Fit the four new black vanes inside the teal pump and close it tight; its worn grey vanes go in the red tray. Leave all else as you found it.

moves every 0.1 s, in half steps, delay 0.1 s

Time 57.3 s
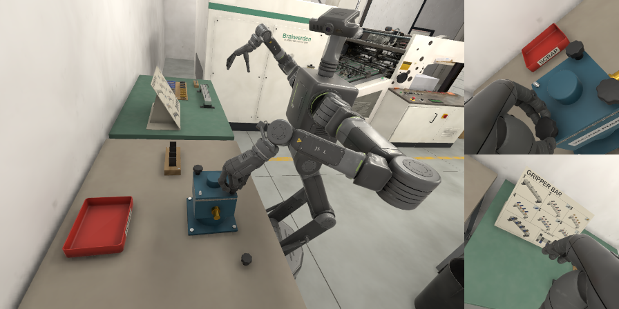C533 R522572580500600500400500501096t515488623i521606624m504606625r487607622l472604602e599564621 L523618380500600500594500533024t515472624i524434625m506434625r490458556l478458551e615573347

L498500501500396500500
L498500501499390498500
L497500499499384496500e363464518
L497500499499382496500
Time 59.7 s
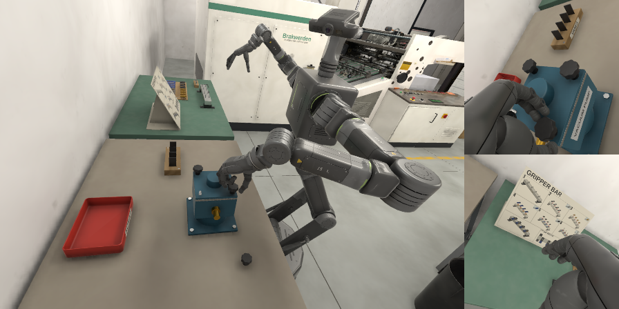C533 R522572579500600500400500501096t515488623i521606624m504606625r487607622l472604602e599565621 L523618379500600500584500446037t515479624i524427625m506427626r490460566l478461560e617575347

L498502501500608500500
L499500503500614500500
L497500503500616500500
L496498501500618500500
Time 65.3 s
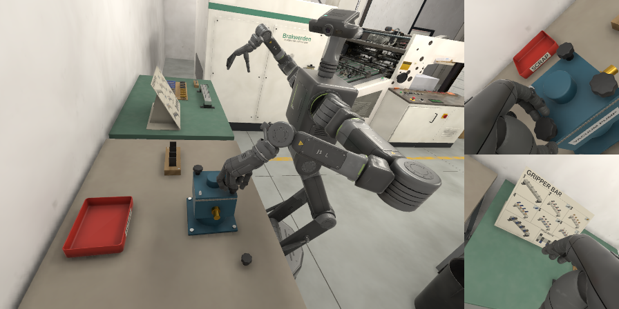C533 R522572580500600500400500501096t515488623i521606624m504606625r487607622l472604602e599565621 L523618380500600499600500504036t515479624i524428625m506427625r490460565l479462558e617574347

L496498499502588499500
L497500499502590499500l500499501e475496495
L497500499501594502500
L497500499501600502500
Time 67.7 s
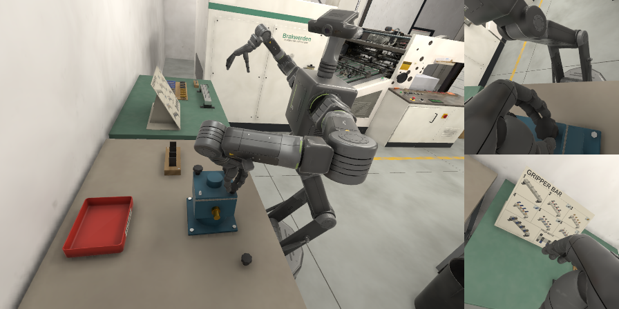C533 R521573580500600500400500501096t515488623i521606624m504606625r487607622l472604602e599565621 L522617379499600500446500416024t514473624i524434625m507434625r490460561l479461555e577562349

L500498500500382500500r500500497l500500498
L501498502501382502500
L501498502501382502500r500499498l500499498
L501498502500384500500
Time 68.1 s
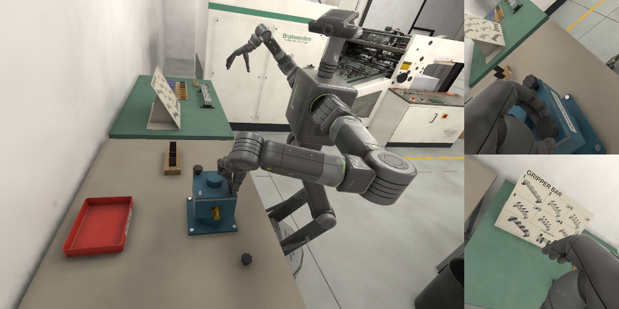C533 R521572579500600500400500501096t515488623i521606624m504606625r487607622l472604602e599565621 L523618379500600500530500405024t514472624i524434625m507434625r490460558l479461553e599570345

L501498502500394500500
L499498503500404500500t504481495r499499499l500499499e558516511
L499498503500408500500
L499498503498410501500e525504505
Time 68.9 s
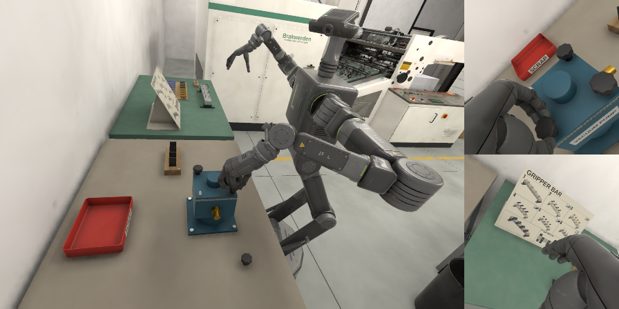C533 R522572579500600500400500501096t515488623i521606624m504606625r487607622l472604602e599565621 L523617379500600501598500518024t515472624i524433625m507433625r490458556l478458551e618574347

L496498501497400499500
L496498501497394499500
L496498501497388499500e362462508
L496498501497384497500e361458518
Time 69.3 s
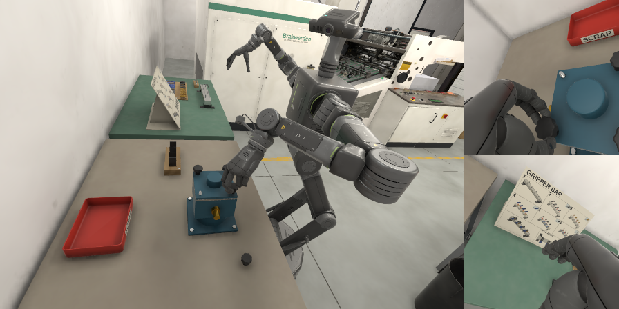C533 R522572579500600500400500501096t515488623i521606624m504606625r487607622l472604602e599565621 L523617380499600501559499580024t516472624i524433625m507434625r490457556l478458551e599569345

L496498499497382497500
L496498499497382497500e393452534
L498496501497416499500e433452527
L497492499497462499500
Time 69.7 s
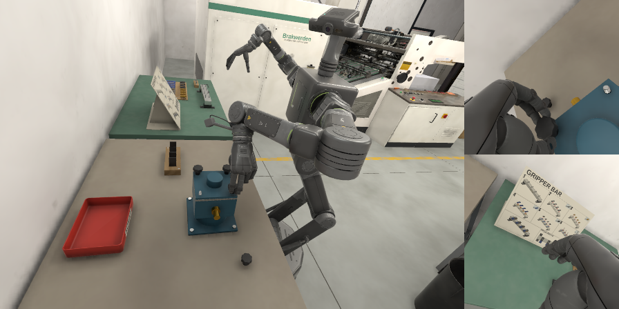C533 R521573580500600500400500501096t515488623i521606624m504606625r487607622l472604602e599564621 L523617380500600501479499598024t516472624i524433625m507434624r490457556l478458551e574560350

L499488498e492482507
L499478498499500498500e501480502
L499474498e501476504
L499474498e501478504
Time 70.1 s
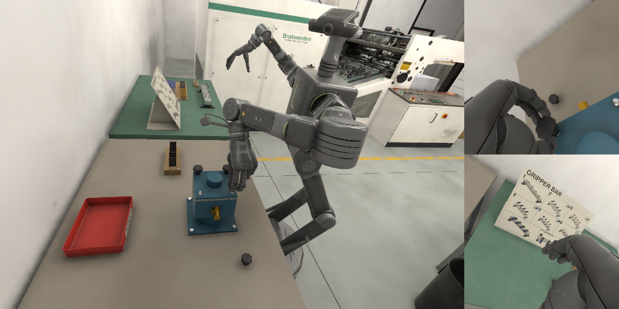C533 R521572580500600500400500501096t515488623i521606624m504606625r487607622l472604602e599565621 L523614380500600500471500596024t517472624i524433625m507434624r490457556l478458551e571555352

L500480500e499486504
hold
Lt501481494m499509497
L499500498
hold
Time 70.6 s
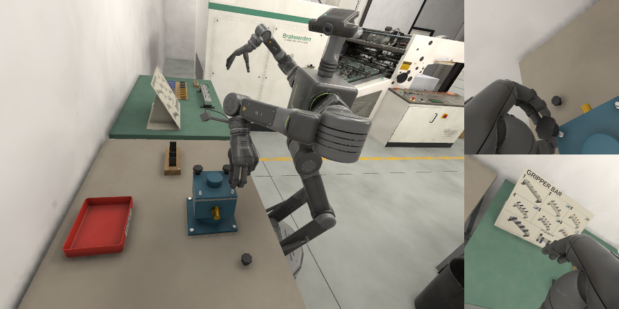C533 R521573580500600500400500501096t515488623i521606624m504606625r487607622l472604602e599565621 L523611380500600500471500596024t517472624i524433625m506434625r490457556l478458551e571552352

L495498497500508500500
L488498495500518500500
L474496491500540500500
L462494485500564500500
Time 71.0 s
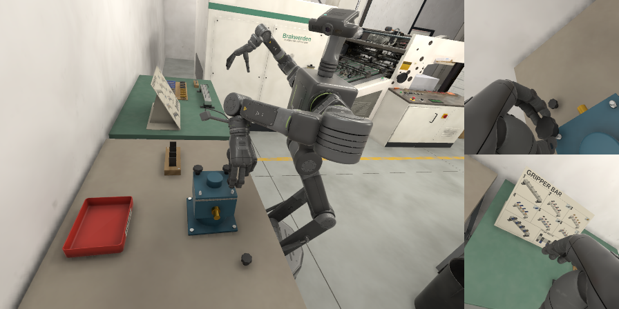C533 R521573580500600500400500501096t515488623i521606624m504606625r487607622l472604602e599565621 L521611379500600500481500598024t517472624i524433625m506434625r490457556l478458551e572552352

L450492480500582500500t500481494
L445492478501592502500
L440492477501598502500
L440490477501602502500
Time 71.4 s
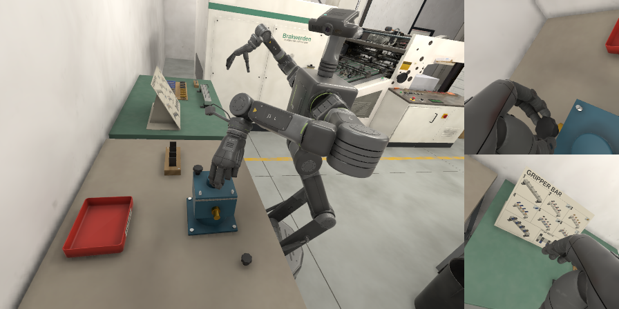C533 R521573580500600500400500501096t515488623i521606624m504606625r487607622l472604602e599565621 L510610375501600500542499591024t516472624i524433625m506434625r490457556l478458551e580557348

L440492475501602502500
L438494476501602502500
L440504477501596502500
L447516479501586504500
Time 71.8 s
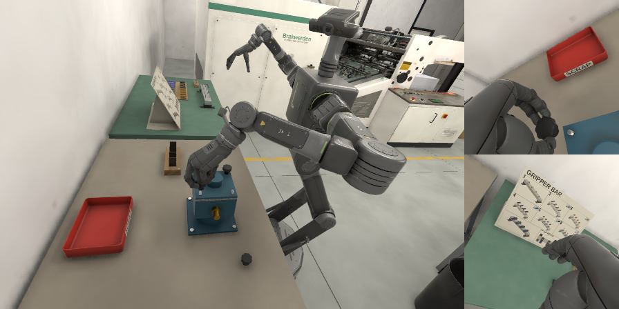C533 R522572579500600500400500501096t515488623i521606624m504606625r487607622l472604602e599565621 L497609370502600500593499537024t516472624i524433625m506434625r490457556l478458551e590564346

L450530482501580502500
L455542485501574502500
L457552484501570502500
L457560484501566502500
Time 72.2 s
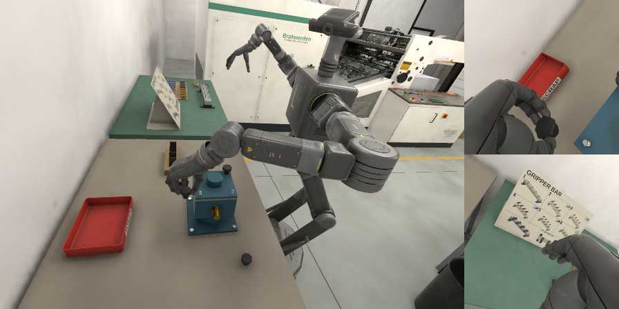C533 R521572579500600500400500501096t515488623i521606624m504606625r487607622l472604602e599565621 L487616366501600499598499480024t516472624i524433625m506434625r490457556l478458551e587563346

Re501500502 L457568484501566502500e426514519
Re501500502 L459576483501566502500e416538526
L465588488501558502500e418552532
L472596492501546502500
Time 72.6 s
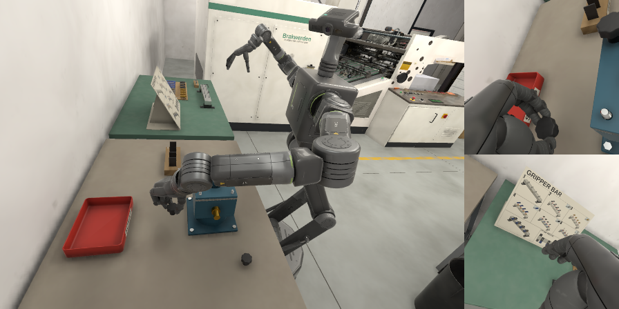C533 R521573579500600500400500501096t515488623i521606624m504606625r487607622l472604602e599565621 L478632362501600500578500437024t515472624i524433625m506434625r490457556l478458551e572566350

L486596494501528502500
L495588497499512503500
L501566497
L502542499
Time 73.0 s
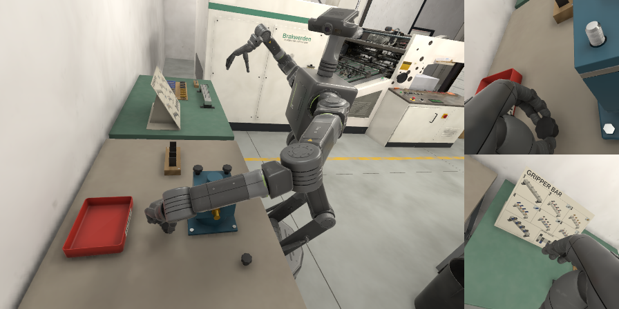C533 R521573579500600500400500501096t515488623i521606624m504606625r487607622l472604602e599564621 L475652361500600500565500424024t515472624i524433625m506434625r490457556l478458551e559577357

L502522499
L501512502t501482495m500508498
L500504500t500491498i499504499m500504499
L500502500t500501500i500499500m500500499
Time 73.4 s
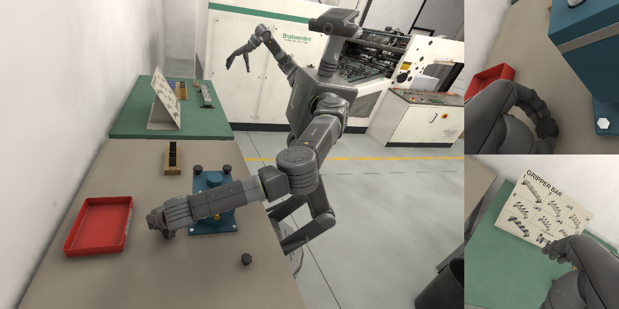C533 R521573579500600500400500501096t515488623i521606624m504606625r487607622l472604602e599564621 L475657361499600500565500424024t515472624i524433625m506434625r490457556l478458551e558581358

Lm500499500
Lt500501500i500498500m500498500
Lt500502500i500498500m500498500
Lt500503500i500497500m500497500
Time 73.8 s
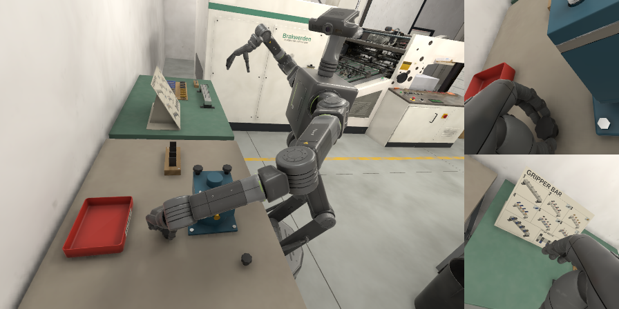C533 R521573580500600500400500501096t515488623i521606624m504606625r487607622l472604602e599564621 L475657361499600500565500424028t515474624i524431625m506432625r490457556l478458551e558581359

Lt500507500i500494500m500494500r500502503l500500502
Li500495500r500502506l501502505
Lr500502506l501503504
Lm500498500r500500502l501502504
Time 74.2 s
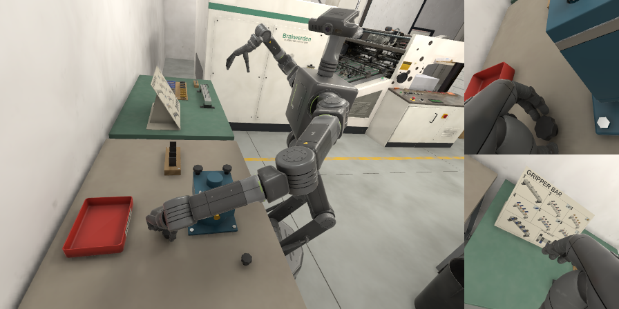C533 R521573579500600500400500501096t515488623i521606624m504606625r487607622l472604602e599564621 L475657361499600500565500424040t515481624i524425625m506426625r490460560l478459555e558581359

Lr500500502l500500503
Lr500500502
Ll500500502
Lr500500502
Lr500500502
Lr500500502
hold
L502498499
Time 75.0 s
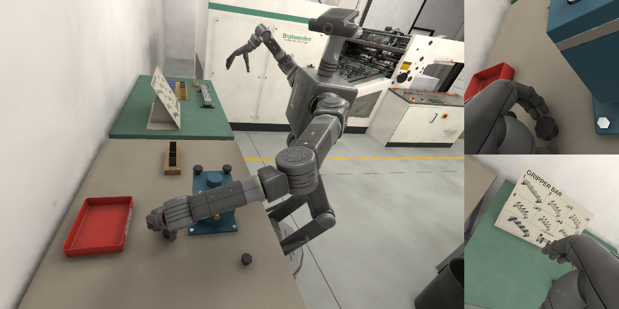C533 R521573579500600500400500501096t515488623i521606624m504606625r487607622l472604602e599564621 L475657361499600500565500424042t515482624i524425625m506425625r490460566l478461559e558581359

L504498499
hold
hold
L501496502
L501486502
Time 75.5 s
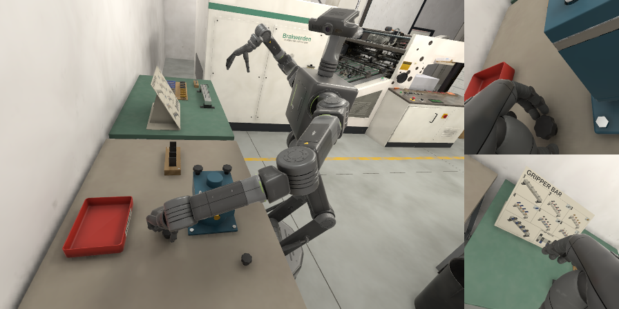C533 R521573579500600500400500501096t515488623i521606624m504606625r487607622l472604602e599564621 L476657361499600500565500424042t515482624i524425625m506425625r490460566l478461559e558581358

L500470500
L500446500
L503424503500504500500t500499500i499501500m500501500e512462486
L511406509499516498500t500495500i499502500m500502500r500500499e513458488
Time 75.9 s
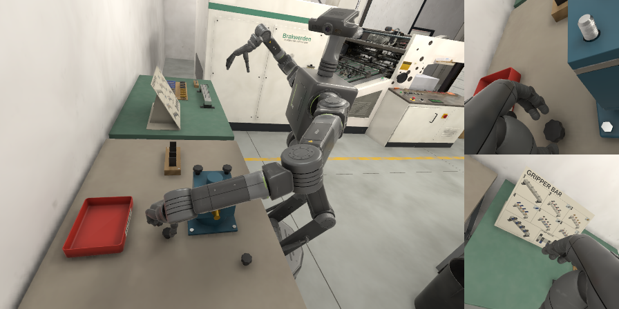C533 R521573579500600500400500501096t515488623i521606624m504606625r487607622l472604602e599564621 L475649361499600500565500424042t515481624i524425625m506425625r490460566l478461559e560578357

L519396521499532498500t500499500i500501500m500501500r500499500e506460492
L532392536500558500500t500494499i500502500m500503499r500500499e499464498
L547394548502580499500t500502500i500500501m501500500r500500501e491470505
L553400557502594499500e478472509
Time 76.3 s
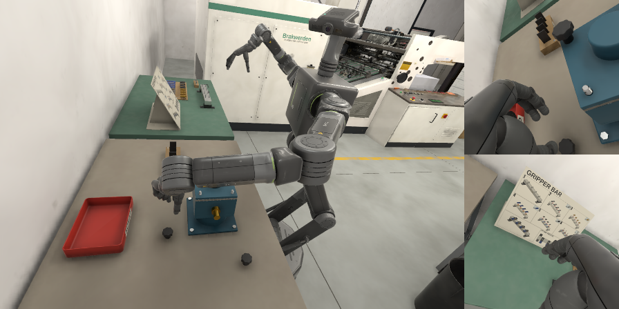C533 R521572579500600500400500501096t515488623i521606624m504606625r487607622l472604602e599564621 L481627367499600500538500407035t515477624i524427625m506427625r490460565l478461559e562569355

L557412560499600498500i500499500e472470517
L560432563499604498500e468476518
L560456563501604497500e474482519
L560480563501604497500e474492517
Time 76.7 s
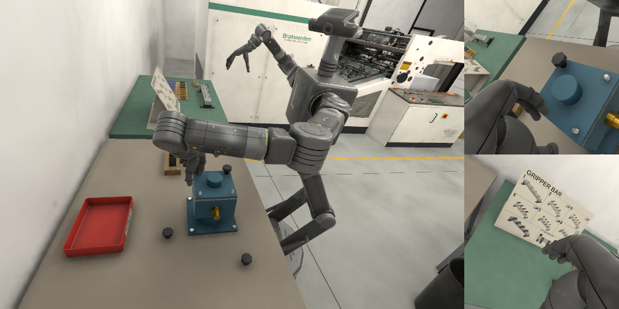C533 R521573580500600500400500501096t515488623i521606624m504606625r487607622l472604602e599564621 L493610379499600500466499406040t515480624i524426625m507426625r490460566l478461559e558564357

L560494563499604498500e478494515
L559500561499602498500e480488515
L559500561501604497500e482472516
L557498562501600497500e481452521
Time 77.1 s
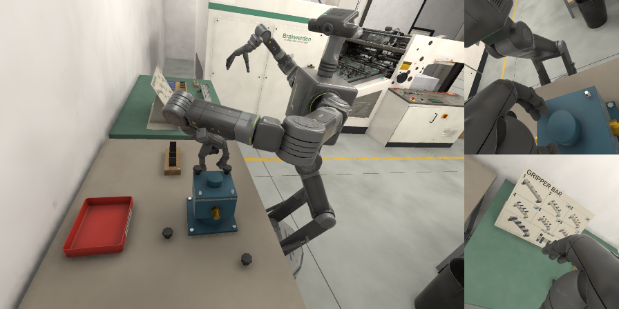C533 R521573580500600500400500501096t515488623i521606624m504606625r487607622l472604602e599565621 L506609392499600499410499456040t515480624i524426625m507426625r490460566l478461559e554561360

L553500557501590497500e484444522
L543500543501572497500e487460519
L530500528501550497500e492474513
L515508514499526498500e493482511
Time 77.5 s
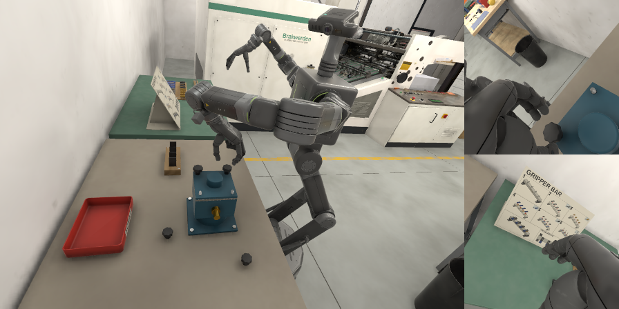C533 R521573580500600500400500501096t515488623i521606624m504606625r487607622l472604602e599564621 L516609403500600500401500515040t515480624i524426625m507426625r490460566l478461559e551551364

L505514503e495492506
Le497498503
L499504498502500499500
hold
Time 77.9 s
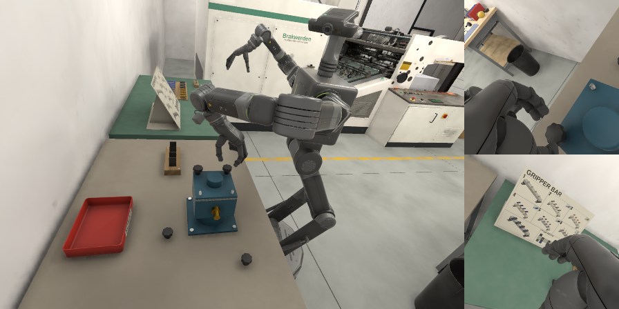C533 R521573580500600500400500501096t515488623i521606624m504606625r487607622l472604602e599565621 L517611404500600500403500523040t515480624i524426625m507426625r490460566l478461559e550549365

hold
L502510499
L502522499
L500526500
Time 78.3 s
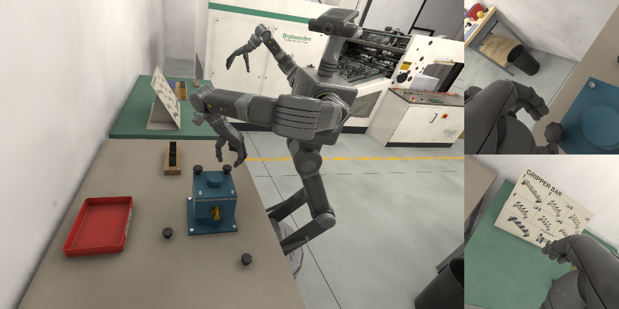C533 R521573580500600500400500501096t515488623i521606624m504606625r487607622l472604602e599564621 L517613404500600500403500523040t515480624i524426625m507426625r490460566l478461559e549549365

L500524500
L500520500
L500512500
L500504500
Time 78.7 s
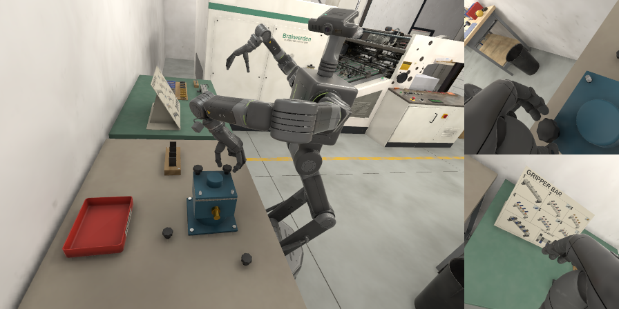C533 R521573580500600500400500501096t515488623i521606624m504606625r487607622l472604602e599564621 L517618404500600500403500523040t515480624i524426625m507426625r490460566l478461559e549552366

hold
L502500499t500497500i500502500m500502500
Lt500495500i500505500m500504500
Lm500504500
L499500498t500496500i500505500m500504500
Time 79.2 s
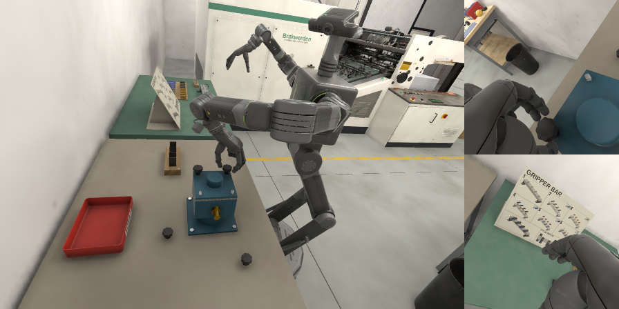C533 R521573580500600500400500501096t515488623i521606624m504606625r487607622l472604602e599564621 L517618405500600500403500523035t515478624i524428625m507428625r490460566l478461559e548552366

Lt500497500i500505500m500504500
Lt500497500i500505500m500504500
Lt500501500i499500500m500505500
Lt500494499i499503499m499502499r500500499
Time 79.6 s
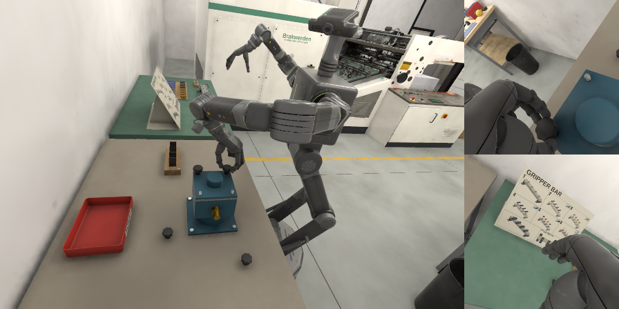C533 R521573580500600500400500501096t515488623i521606624m504606625r487607622l472604602e599564621 L517618405500600500403500523027t515475624i524433626m507433625r490460566l478461559e548552366

Lt502481495i499510497m499507497r500500497l501500498
Lt503468488i499516495m499513494
Lt504466486i498517494m499515493r500500497l501500497
Li497518494m500515494r500500497
Lr500500497l500500498
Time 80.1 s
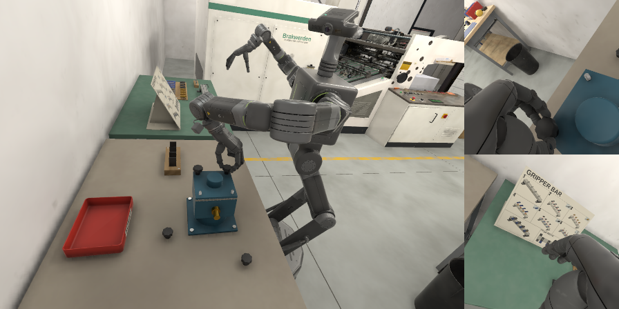C533 R521573580500600500400500501096t515488623i521606624m504606625r487607622l472604602e599564621 L517618405500600500403500523023t515472624i524434625m506435624r490460563l479461557e548552366

Lm500515494r500500497l500500498
L502500499501498502500t503468487r500500497l500499498
L502500499501488502500
L501500497500478500500r500499497l500499498
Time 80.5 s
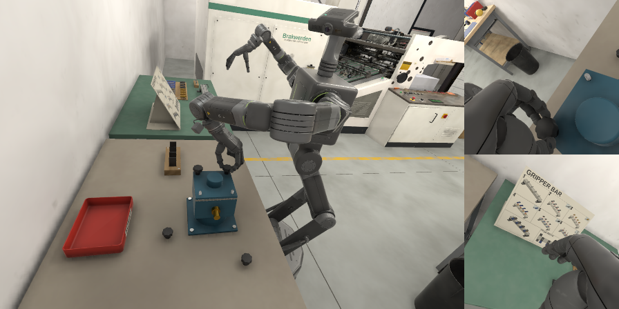C533 R521573580500600500400500501096t515488623i521606624m504606625r487607622l472604602e599564621 L517618405500600500402500522023t515472624i524434625m506435625r490460560l479460554e548552366

L502500499500466500500
L502500499500458500500e513500489
L502500499500446500500r500499499l500499499
L502500499500436500500
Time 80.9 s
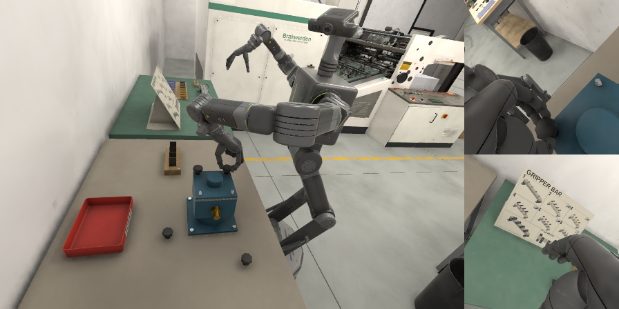C533 R521573580500600500400500501096t515488623i521606624m504606625r487607622l472604602e599565621 L517618405500600500400500499023t514472624i524434625m506435625r490459557l478459552e550553364

L502500499500424500500e539508471
L502500499500416500500t505467487r499499499
L502500499501414502500
L502500499501418502500e562512464
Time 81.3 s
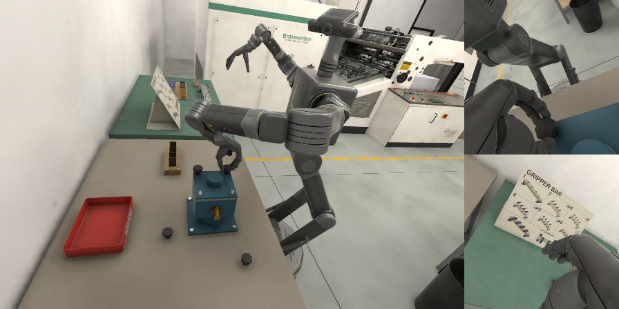C533 R521573580500600500400500501096t515488623i521606624m504606625r487607622l472604602e599565621 L517618404500600499415500447023t514472624i524434625m506435625r490458556l478458551e558555358

L502500499502448499500
L502500499502482499500
hold
hold
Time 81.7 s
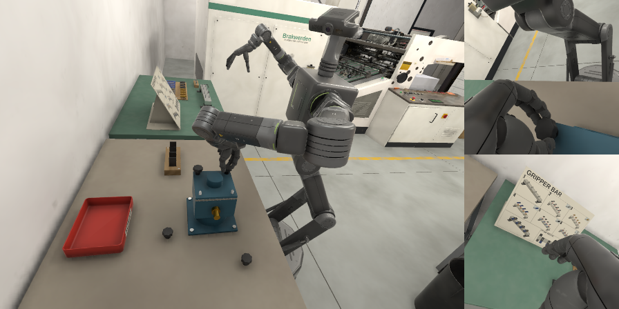C533 R521572579500600500400500501096t515488623i521606624m504606625r487607622l472604602e599564621 L517618404500600500442500419023t514472624i524435625m506435625r490458556l478458551e566556353

L503500501498454501500t506469487i498517494m499514494r500499500
L503500501498408501500t505472489i498515495m499513495
L502500499501392502500t504474491i498514496m499511496
L502500499501392502500t504475492i498513496
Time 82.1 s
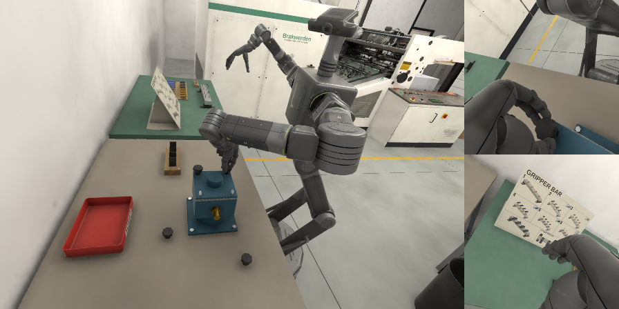C533 R521573580500600500400500501096t515488623i521606624m504606625r487607622l472604602e599564621 L517618404500600499471499404023t514473624i524435625m506435625r490457556l478458551e574559350

L502500499500394500500t505477492i498512496m500510496
L500500500502400499500t505478493
L500500500501408502500m500510496
L500500500501410502500i498511497m500509497
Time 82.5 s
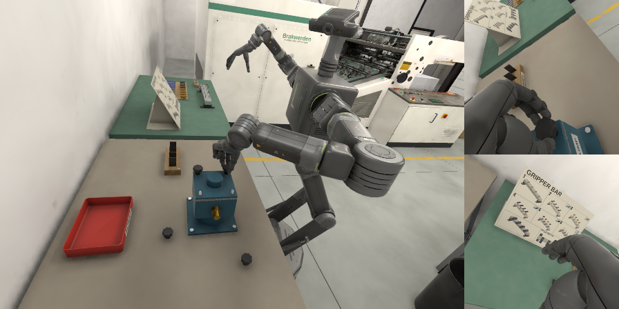C533 R521573580500600500400500501096t515488623i521606624m504606625r487607622l472604602e599564621 L517618404501600500546499411023t514473624i524435625m506435625r490457556l478458551e593566345

L501500502500414500500t505479494
L501500502500414500500e513510502
L500500500500414500500
L501500502500414500500
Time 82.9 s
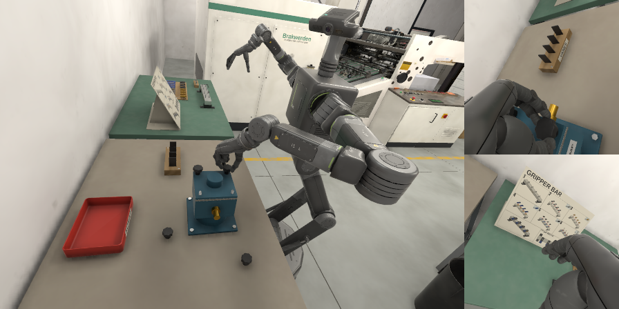C533 R521573579500600500400500501096t515488623i521606624m504606625r487607622l472604602e599565621 L517618404500600500590500457023t514472624i524434625m506434625r490457556l478458551e600570345

L501500502498412501500
Re500498500 L500500500498410501500e419458509
L500500500499404498500
L498500501499398498500
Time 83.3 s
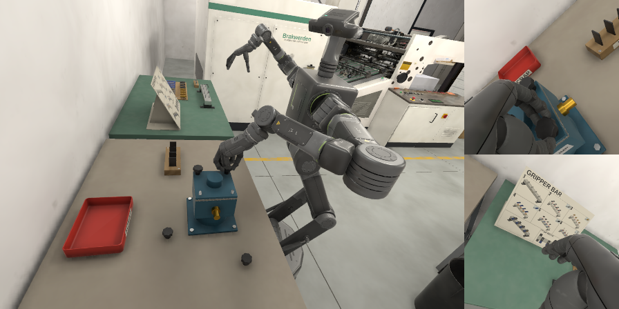C533 R521572579500600500400500501096t515488623i521606624m504606625r487607622l472604602e599565621 L517618404500600501598500520023t515472624i524434625m506434625r490457556l478458551e590565346

L499500503497394499500
L498500501497390499500
L498500501497390499500e395470558
L500500500500394500500t502484495i498510497m500507497e417474557
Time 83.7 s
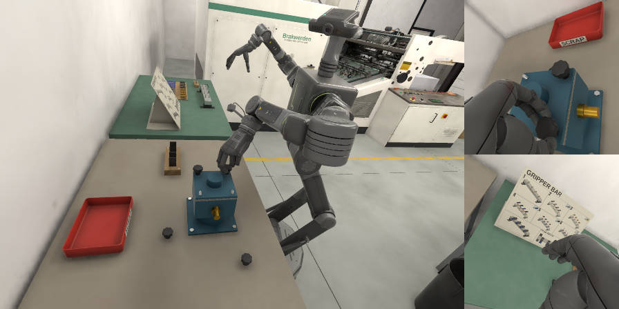C533 R521573580500600500400500501096t515488623i521606624m504606625r487607622l472604602e599565621 L517618404500600501555499584023t516472624i524434625m506435625r490457556l478458551e563555355

L500500500500426500500t501494498i499504499m500503499
L500500500499466498500t500501500i500499500m500499500e477480522
L499500498499494498500i500499500m500499500
L500498500500512500500t501501500i500498500m500498500e504486501
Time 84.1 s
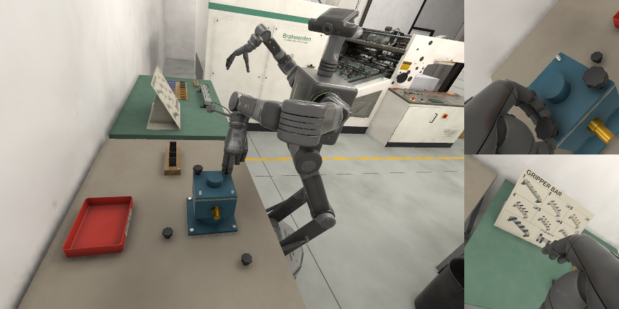C533 R521573580500600500400500501096t515488623i521606624m504606625r487607622l472604602e599565621 L517618405500600500503500600026t515474624i524433626m506434625r490457556l478458551e552550363

L499500498500552500500t501502500i500498500m500498500
L499500498500594500500t500505500i500495500m500495500r500500501l500500501
L501498497500610500500m500495500r500502503l501502503
L501498497500612500500m500497500r500503504l500501503
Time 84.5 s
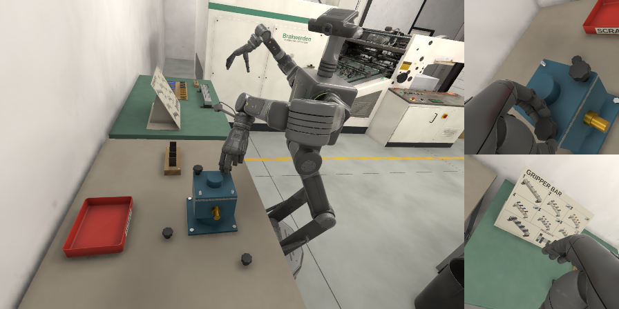C533 R521573580500600500400500501096t515488623i521606624m504606625r487607622l472604602e599565621 L517618405500600500539500592032t516476624i524430626m506430625r490457556l478458551e558550359

L501498497501610502500t500501500r500500504l501502505
L501498497501604502500r500500504l500500503
L500498500501598502500i500501500r500500502l500500503
L498498501501592502500r500500502l500500502
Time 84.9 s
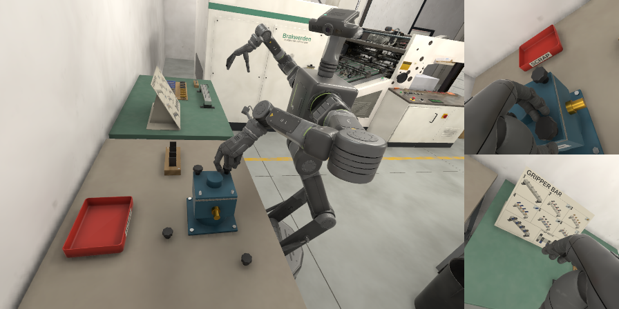C533 R522572580500600500400500501096t515488623i521606624m504606625r487607622l472604602e599565621 L518618404501600500594499535038t515479624i524427626m506427625r490459562l478460556e584562347

L496500499502588499500r500500502
L497500499502586499500r500500502
L497498499503586501500r500500502l501500501
L497498499501586502500
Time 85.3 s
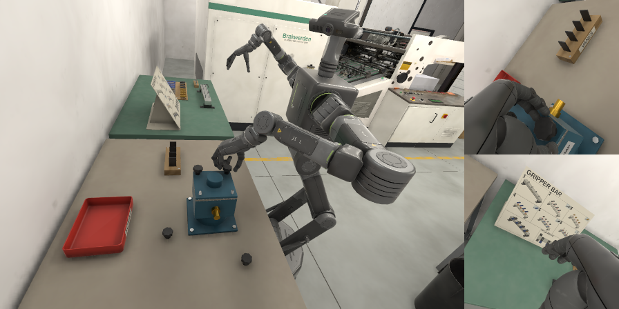C533 R522572580500600500400500501096t515488623i521606624m504606625r487607622l472604602e599565621 L518618405501600500595499469037t515479624i524428626m506427625r490459564l478460558e599570345

L496498499500586500500r500501501l501501501
L496500499500588500500
L497500499500590500500
L498500501500598500500
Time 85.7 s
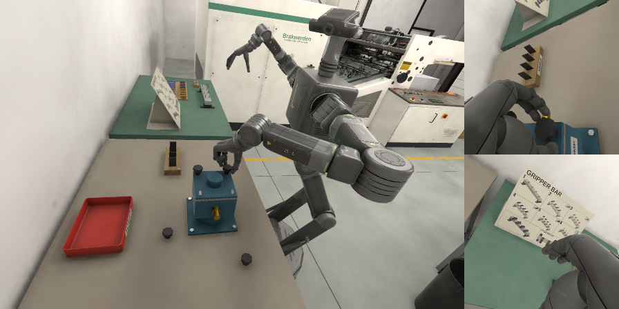C533 R522572580500600500400500501096t515488623i521606624m504606625r487607622l472604602e599565621 L517618404501600499558499418037t515479624i524428626m506427625r490460566l479461560e596568345

L498500501500606500500e413462517
L498498501502614499500
L498496501502616499500
L501500502500618500500e396470543
